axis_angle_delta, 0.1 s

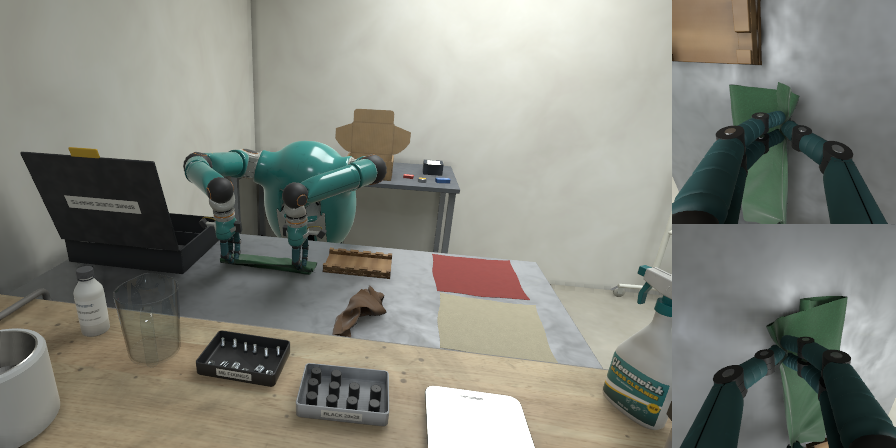R 593 -103 42, -21 0 -98, -98 -1 21, 0, tips 0 -8 146, 12 4 146, -12 5 148. L 582 108 40, -20 0 -98, 98 1 -20, 0, tips 0 6 146, 12 -7 147, -12 -6 147. Base. Camera 1723 395 621, -92 -15 -36, -17 99 3

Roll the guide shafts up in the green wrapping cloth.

right position: 0.0 0.0 0.0; thumb: 0.0 0.8 -0.3; index: 0.0 -0.5 -0.2; middle: 0.0 -0.8 -0.3
left position: 0.0 0.0 0.0; gripper: 0.0; thumb: 0.0 -0.8 -0.4; index: 0.0 0.7 -0.3; middle: 0.0 0.6 -0.2
base: 0.0 0.0 0.0
